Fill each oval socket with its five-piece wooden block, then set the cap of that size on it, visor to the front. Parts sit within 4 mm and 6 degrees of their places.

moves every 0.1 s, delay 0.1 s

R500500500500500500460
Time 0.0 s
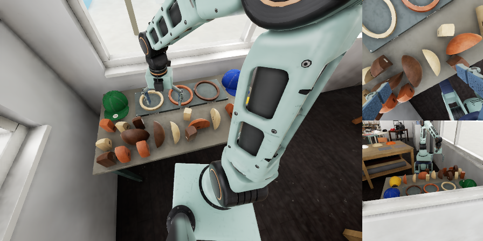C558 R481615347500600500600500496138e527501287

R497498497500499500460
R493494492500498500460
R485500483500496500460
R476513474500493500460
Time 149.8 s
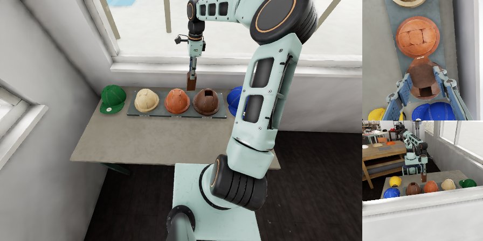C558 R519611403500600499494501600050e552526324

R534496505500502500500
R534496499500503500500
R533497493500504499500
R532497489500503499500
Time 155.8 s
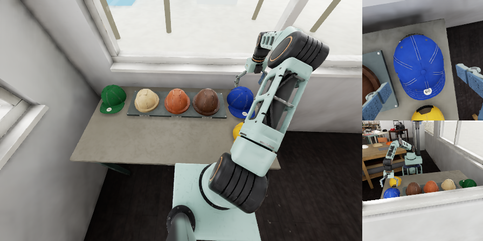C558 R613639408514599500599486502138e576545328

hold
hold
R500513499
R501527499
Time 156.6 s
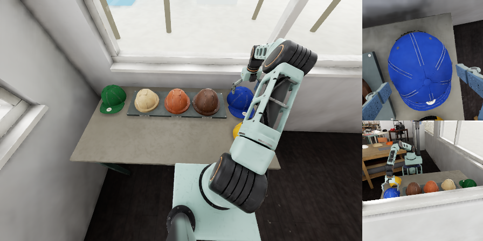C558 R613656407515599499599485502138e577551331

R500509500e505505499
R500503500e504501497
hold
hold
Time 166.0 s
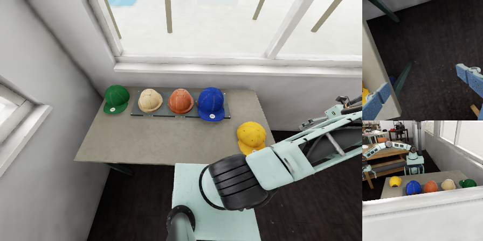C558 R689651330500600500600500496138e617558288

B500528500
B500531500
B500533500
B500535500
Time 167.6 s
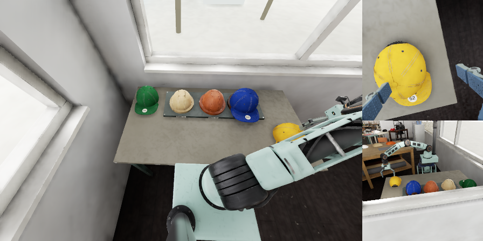C558 R689651330500600500600500496138e618558288

B500525500
B500521500
B500518500
B501514500
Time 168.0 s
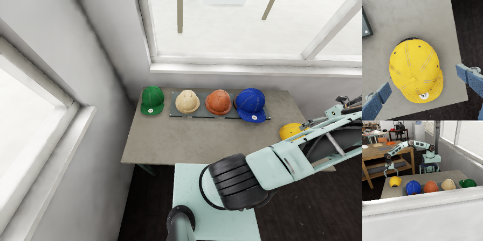C558 R689651330500600500600500496138e617558288

B501510500
B500506500
B499503500
hold
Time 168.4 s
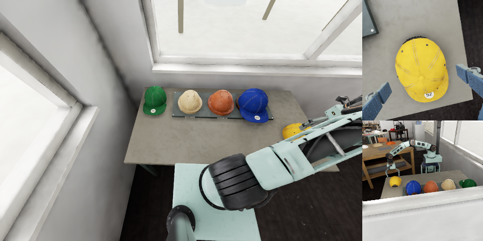C558 R689651330500600500600500496138e616558288

hold
R500500500
hold
hold
R498510499500501500500
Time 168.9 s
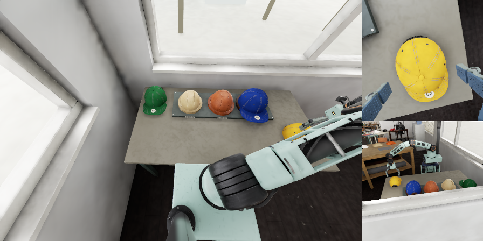C558 R689651330500600500600500496138e616558288

R496521499
R497528499
R499528500
R500524500
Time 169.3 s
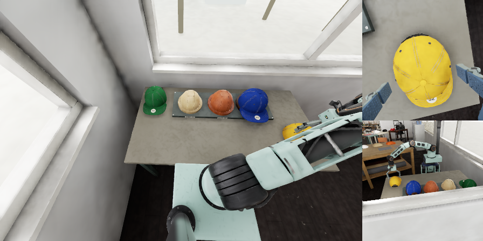C558 R688660329500600500600500495138e617560288

R500516500
R500507500
hold
R500500500
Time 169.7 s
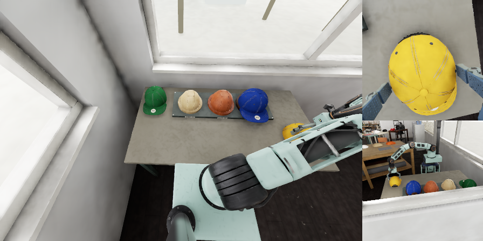C558 R688666329500600500600500495138e618564289

hold
R500500500500500500472
hold
hold
hold
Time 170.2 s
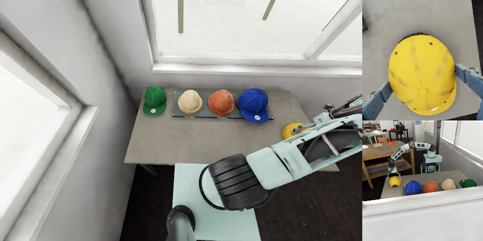C558 R688666329500600500600500495134e618564289

R500499500
R500493500
R500484500
R497471501
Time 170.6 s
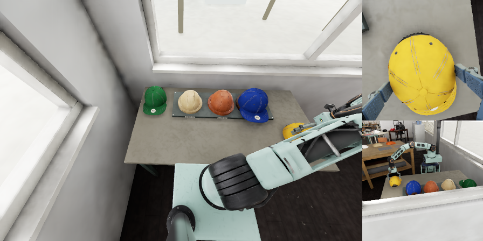C558 R688664329500600500600500495133e617563288

R492463503
R480462508
R467466514500500501500
R457469518
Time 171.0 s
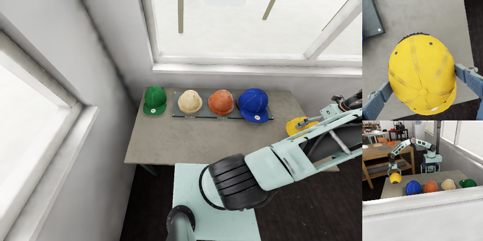C558 R682650332501600500600499495133e613551288

R451470521
R449470521
R448470521
R449472520e472470500
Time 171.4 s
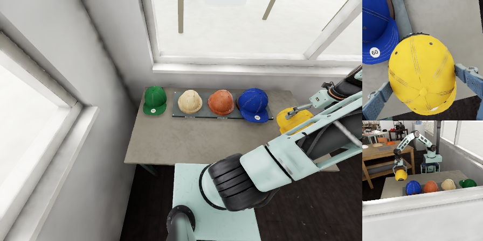C558 R661636340501600500600499495133e602533288

R447474522e472473500
R446478522
R444483523
R443488523
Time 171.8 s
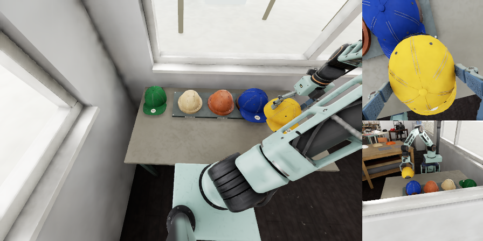C558 R638626350501600500600499495133e588520289

R443490524
R443492524
R443493523
R443496523500499501500
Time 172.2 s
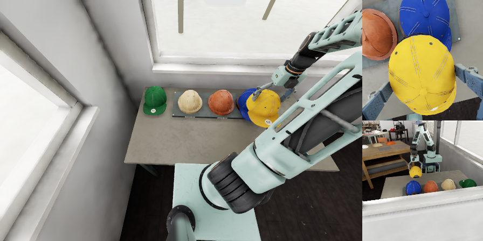C558 R613622360500600499600500495133e576513292

R442499523
R442501524e485498509
R441503524
R443504523
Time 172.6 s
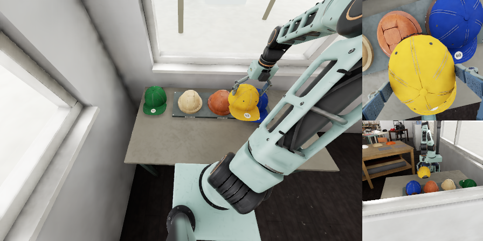C558 R588622370500600499600500495133e568511296

R443504523
R442504523
R443504523
R442504524
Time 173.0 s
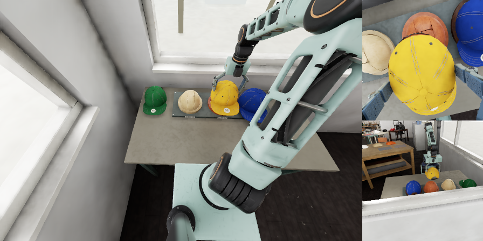C558 R563624380500600499600500495133e560512303

R441504524
R442504523
R444504522501499501500
R446505522e483515522
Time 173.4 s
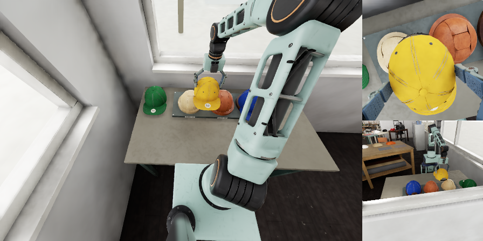C558 R538625390500600499600500495133e552516312

R450508521e484516522
R463515515
R477521509
R490524504
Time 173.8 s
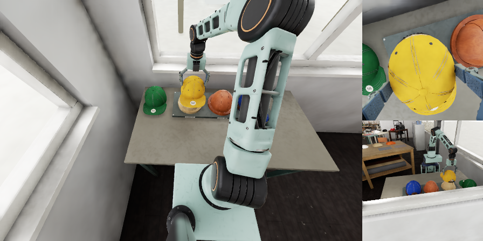C558 R520631398500600499600500496133e544523322

R497524501
R499515500
hold
hold
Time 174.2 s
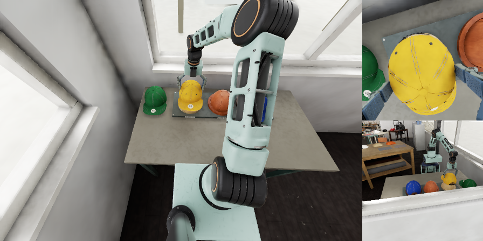C558 R518639399499600500600501496133e543527326

hold
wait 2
R502512499
R503524499499500499500
R502532499
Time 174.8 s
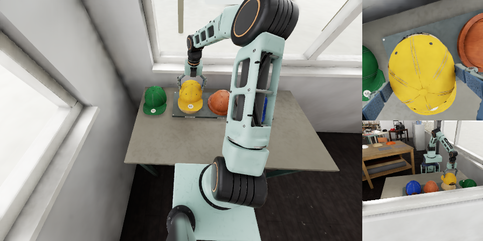C558 R518640399500600500600500496133e543527327

R500531500
R500525499
R500517500
R500512500
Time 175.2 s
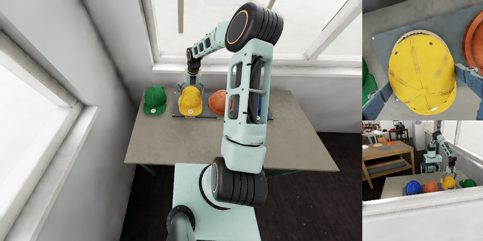C558 R519653398500600499600499496133e542533331

R500511500
R500507500
hold
hold
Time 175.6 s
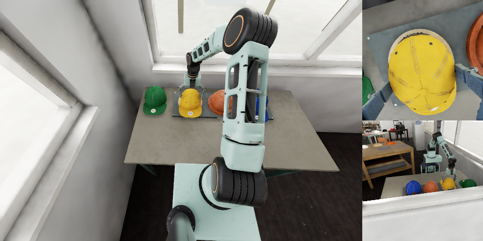C558 R518658398501600499600499496133e541535333

hold
hold
R500500500500500500510
hold
hold
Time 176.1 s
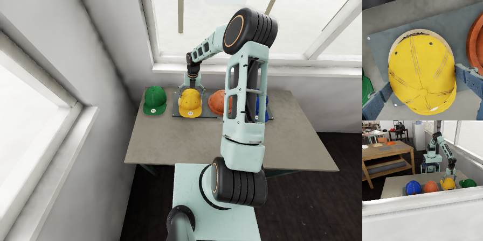C558 R518658399501600499600499496135e542535333

hold
R500494500
R500481500
R499469500
